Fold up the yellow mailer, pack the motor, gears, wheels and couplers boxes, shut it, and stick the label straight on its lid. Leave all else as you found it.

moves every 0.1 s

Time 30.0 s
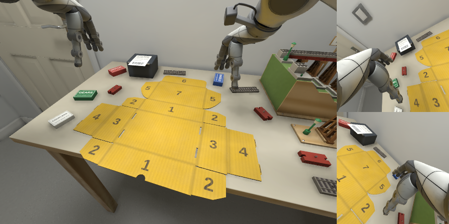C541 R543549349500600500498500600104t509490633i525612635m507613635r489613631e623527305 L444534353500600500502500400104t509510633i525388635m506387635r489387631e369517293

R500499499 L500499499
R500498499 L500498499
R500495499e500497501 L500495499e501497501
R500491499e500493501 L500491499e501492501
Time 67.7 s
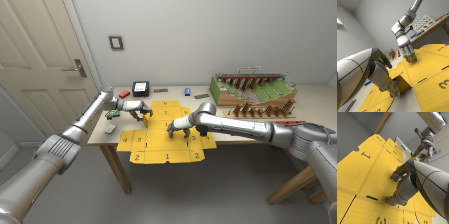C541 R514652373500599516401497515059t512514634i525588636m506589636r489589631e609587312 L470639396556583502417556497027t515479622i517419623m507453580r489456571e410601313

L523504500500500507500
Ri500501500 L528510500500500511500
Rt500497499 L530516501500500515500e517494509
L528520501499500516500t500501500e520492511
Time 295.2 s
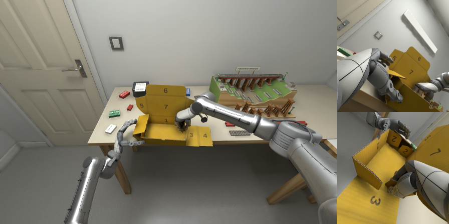C541 R521652387507600504402506517000t517541634i524555634m506555633r488553630e598590318 L461639372589492544542548423103t509511633i525392636m507392636r489391632e423648246

Rt502520493 L497505503496495493500t500498501i500498500m500498500r500498500
Rt502520493 L498508503491496492500
Rt502520492 L500508503489498493500t501493502i500502500r500503500
Rt502520492 L501504503t501487503i500505501m500502500r500506500
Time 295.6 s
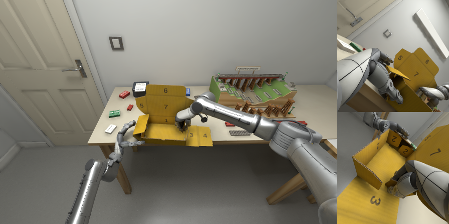C541 R521652387507600504402506517000t517541634i524555634m506555633r488553630e598590318 L460642373586489549550534420104t509511633i525391636m507390636r489391632e424648244

Rt502520492 L502499503498501499500t501487503
Rt502520493 L503498503t500489503i500503501
Rt502520493 L503497502499502500500t500491502e491497504
Rt502520493 L504496502t500492501e489497504
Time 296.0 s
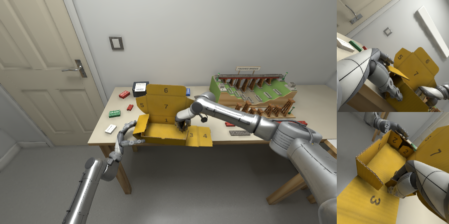C541 R521652387507600504402506517000t517541634i524555634m506555633r488553630e598590318 L460642374588490547548532418097t509506634i525395637m507392636r489395632e420647244

R504516497t502520493 L504496501500502501500t500492501e492498504
Rt502520493 L504497501500502503500t500493501e492498503
Rt502520493 L503497501501502504500t500493501m500501500e491497503
Rt502520492 L503496500501502503500t500493501i500501500r500501500
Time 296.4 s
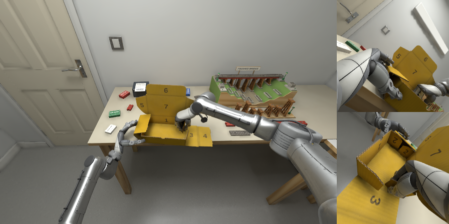C541 R521652387507600504402506517000t517541634i524555634m506555633r488553630e598590318 L461641373589493545544535417095t510504634i525395637m507392636r488395632e416646245

Rt502520492 L504496500500501503500t500493501
Rt502520492 L503496501500501504500t500494501m500501500
Rt502520493 L503497501501502504500t500494501r500501500
Rt502520493 L504497501501502503500t500494501
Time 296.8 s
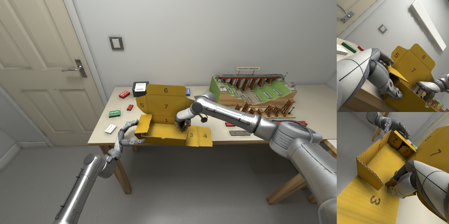C541 R521652387507600504402506517000t517541634i524555634m506555633r488553630e599590318 L462640373591498542540537416092t510503634i525396637m507393636r488396631e412645246

Rt502520493 L504496500500502503500t500494501i500501500r500501500
Rt502520493 L504496500500502504500t500494501
Rt502520493 L503497500501502504500t500495501
Rt502520493 L503498501501503503500t500495501m500501500
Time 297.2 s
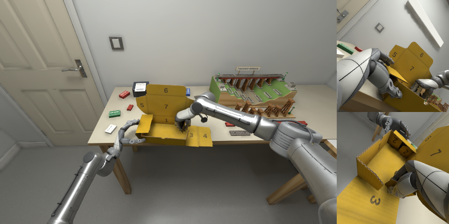C541 R521652387507600504402506517000t517541634i524555634m506555633r488553630e599590318 L463639373592502539535540415090t510502635i525397637m507393636r488396631e407643248

Rt502520493 L503499501500503502500t500495501
Rt502520492 L503499500500503502500t500496500
Rt502520492 L503499500501503503500t500496500
Rt502520492 L503499500501503503500t499496500
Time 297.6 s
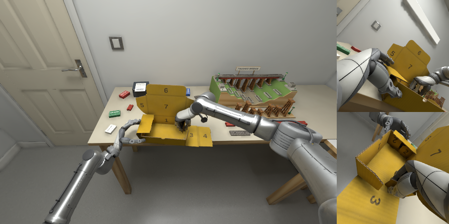C541 R521652387507600504402506517000t517541634i524555634m506555633r488553630e599590318 L464639372593505535530542414089t510501635i525397637m507394636r488396631e404642249

Rt502520493 L503499500501503502500t500496500
Rt502520493 L503499500501503502500t500496500m500501500
Rt502520493 L503499501500503502500t500496500i500501499
Rt502520493 L503499501500504503500t500496501
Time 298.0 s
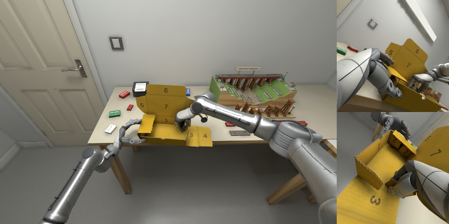C541 R521652387507600504402506517000t517541634i524555634m506555633r488553630e599590318 L464639372595508532525543413088t510500634i525397637m507394636r488396631e402640251

Rt502520493 L503499500501504503500t500495501i500502500m500502500
Rt502520493 L502499500501503502500t500495500
Rt502520492 L503499500501503502500t500495500
Rt502520492 L504498500501503503500t500496500i500501500
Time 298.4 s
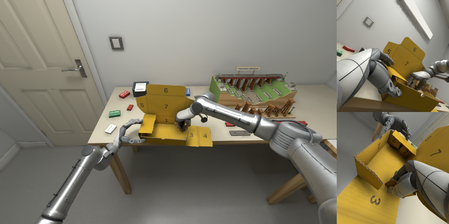C541 R521652387507600504402506517000t517541634i524555634m506555633r488553630e599590318 L465639372596511527519546413084t511498634i525399637m507396636r488395631e400639253

Rt502520493 L503498500500504503500t500496500m500501500
Rt502520493 L503499501500504502500t500496500
Rt502520493 L503499501501503502500t500496500i500501500m500502500
Rt502520493 Lt500494500i500502500m500502500
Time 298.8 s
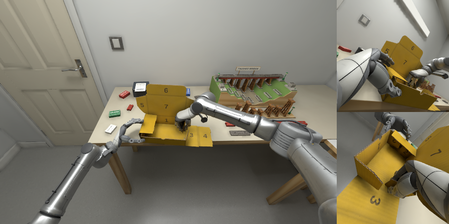C541 R521652387507600504402506517000t517541634i524555634m506555633r488553630e599590318 L466638371596514523514547413082t511497634i525400636m507397635r488395631e398638255

Rt502520493 Lt500493501i500503500m500502500
Rt502520493 Lt500491501i500504500m500503500r501502500
Rt502520492 Lt500490500i500504500
Rt502520492 Lt500489500m500503500
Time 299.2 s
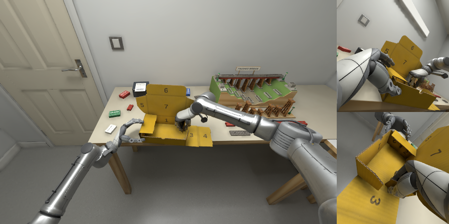C541 R521652387507600504402506517000t517541634i524555634m506555633r488553630e599590318 L466638371596514523513547413076t511494635i525404636m507400635r489395631e398638255

Rt502520493 Lt500489500i500503500r500503501
Rt502520493 Lt500488499i500505499m500504499
Rt502520493 Lt500487499i500506500m500504500
Rt502520493 Lt500487499i500505500m500505500
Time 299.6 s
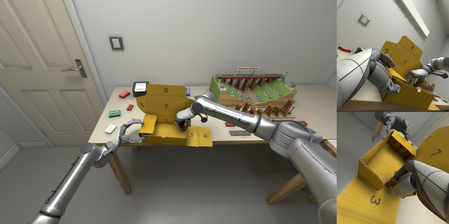C541 R521652387507600504402506517000t517541634i524555634m506555633r488553630e599590318 L466638371596514523514547413063t512487634i524410636m506405635r488395631e398638255

Rt502520493 Lt501485498i500507499m500507500
Rt502520493 Lt501486498i500507499m500507500r500502500
Rt502520492 Lt501485498i500508499m500508500
Rt502520492 Lt501486498i500507499m500508499
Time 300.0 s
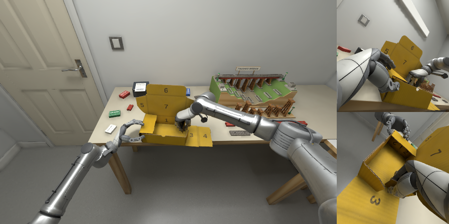C541 R521652387507600504402506517000t517541634i524555634m506555633r488553630e599590318 L466638371596514522513547413047t514479634i524419635m507412635r488395631e398638255

Rt502520493 Lt501487498i500506499m500507499r501503500
Rt502520493 Lt501486498i500505499m500507499
Rt502520493 Lt500490499i500501500e504502501
Rt502520493 Lt500494500i500498501m499504500e517509497
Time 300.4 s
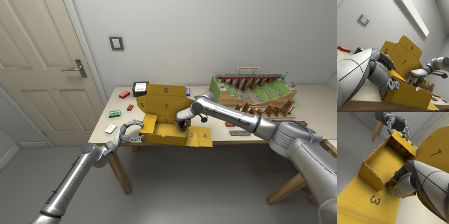C541 R521652387507600504402506517000t517541634i524555634m506555633r488553630e599590318 L466638371596514522513547413041t514477634i524424634m507416635r489395631e399638255

Rt502520493 Lt500497500i500496501m499502500e530515494
Rt502520492 Lt500498500i500496501e539516494
Rt502520492 Lt500499499i500497500m500501500e543515496
Rt502520492 Lt500499500e546513498
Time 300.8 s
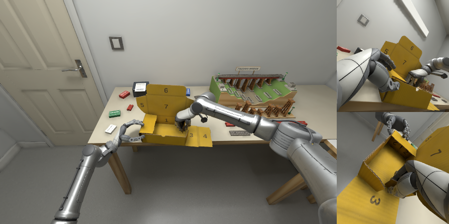C541 R521652387507600504402506517000t517541634i524555634m506555633r488553630e599590318 L466638371597514522513547413045t514479634i524420635m507416635r489396631e413644253

Rt502520493 Lt500499500i500498500e548511501
Rt502520493 Lt500499500e544507503
Rt502520493 L502502501m499500500e527503503
Rt502520493 Lt500499500e510501502
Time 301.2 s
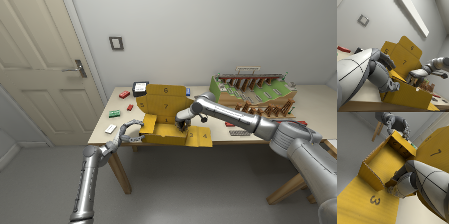C541 R521652387507600504402506517000t517541634i524555634m506555633r488553630e598590318 L466638371596514522513547413047t514480634i524418635m507416635r489396631e430647253

Rt502520493
Rt502520493 Lt500499500
Rt502520493 Li500499500
Rt502520492 L502501502499500501500t500500499
Rt502520492 L502501504497501503500t500502500i500497500m500498500r499506501e489498503
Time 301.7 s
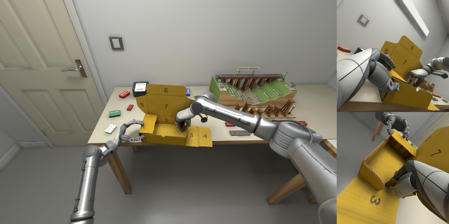C541 R521652387507600504402506517000t517541634i524555634m506555633r488553630e598590318 L466637372596515522513547413049t513482634i525417635m506416635r490397631e430647253

Rt502520492 L502500505496501505500t499503500i500497500r499511501e482497504
Rt502520493 L502500506496501505500t499506500i500493500m500494500e481496505
Rt502520493 L503501506496502505500t500502500i500497500m500497500r499513500e483496507
Rt502520493 L503501506495502506500t499504500i500495500m500495500r498511500
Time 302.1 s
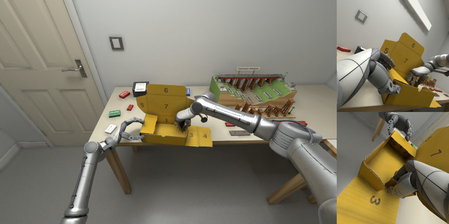C541 R521652387507600504402506517000t517541634i524555634m506555633r488553630e599590318 L466637374595524520508543410061t512489634i525412635m506412635r490404631e423646255

Rt502520493 L504501505496501507500t500501500r498512500
Rt502520493 L504501503498501508500t499504500i500494500m500494500r498506500
Rt502520493 L505501502499501509500t500503500i500495500r498503500
Rt502520492 L505501501500500510500
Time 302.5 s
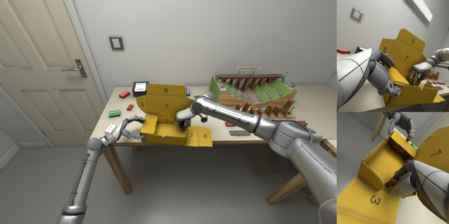C541 R521652387507600504402506517000t517541634i524555634m506555633r488553630e599590318 L466636375591536519502543410074t511496634i525406635m506406635r489408631e419645257

Rt502520492 L506501500500500511500r498501501
Rt502520493 L506501500501501511500t500498500
Rt502520493 L506501500501501510500t500495500i500502500m500501500r500501501
Rt502520493 L506500501501502509500t501490500i500505500m500502500r500504500
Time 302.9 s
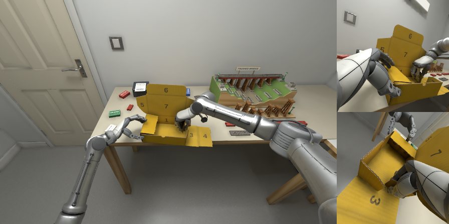C541 R521652387507600504402506517000t517541634i524555634m506555633r488553630e599590318 L467636374585549520496544410074t511496634i525406635m506406635r488407631e418644257

Rt502520493 L506500501501503509500t501484500i500508500m500504500
Rt502520493 L506500500501503508500t501484500i500507500r501503500
Rt502520492 L506500500501504507500t500490500i500502500m500502500
Rt502520492 L506500500501505507500t500491500i500502500m500503500r501507500
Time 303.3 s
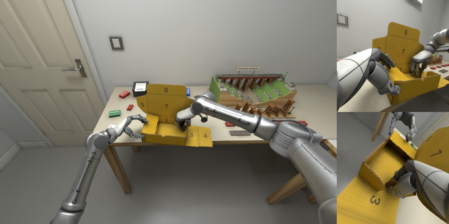C541 R521652387507600504402506517000t517541634i524555634m506555633r488553630e599590318 L468636374579559518487545412063t512490634i525413635m506409635r488408631e416643260

Rt502520492 L507501500500505507500t500493500
Rt502520493 L508502500499505507500t500496500i500498500m500501500r501504501
Rt502520493 L508503501497506508500t500499500i500495500m500498500r501500501
Rt502521492 L509504501496506509500t500501500i500494500m500497500r501499501
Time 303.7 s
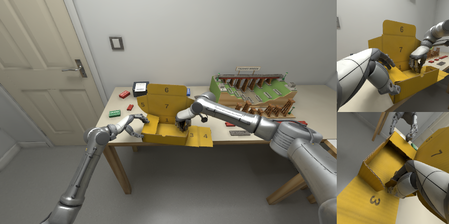C541 R521652387507600504402507517000t517540634i523555634m506554633r488553630e599590318 L469636374572568513477542412063t512490634i525410635m506410635r488409630e412641264

Rt502521492 L509506500496506508500m500497500r501498501
Rt502521492 L509506500
Rt502521492 Lr502498502
Rt502521492
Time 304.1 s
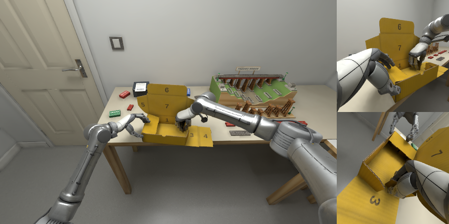C541 R521652387508600505402507517000t517540634i523555634m506554633r488553630e599590318 L469636374569572512473540412067t512491634i525408635m506408635r488408630e411640267

Rt502521492
Rt502521492 Lr502497503
Rt502521492
Rt502521492
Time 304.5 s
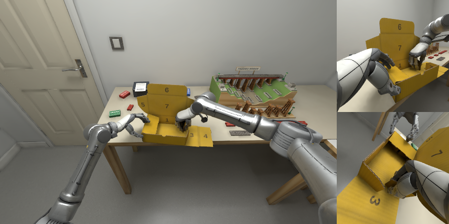C541 R522652387508600505402507517000t517540634i523555634m506554633r488553630e599590318 L469636374569572512473540412067t512491634i525408635m506408635r488409631e411640266

Rt502521492 Lt500499500r502496502
Rt502521492
Rt502521492
Rt502521492 Lt500498500r502495502
